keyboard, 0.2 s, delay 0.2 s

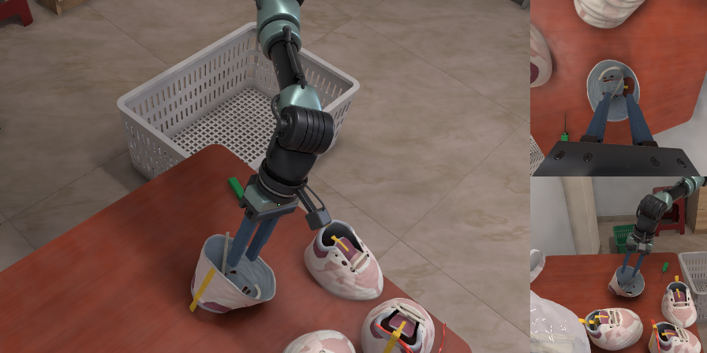R 48 808 558, -27 94 -20, -76 -33 -55, 28. Camera 903, 7 74 67, 99 -10 0

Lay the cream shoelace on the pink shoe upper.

> d3 r37 w3 z52
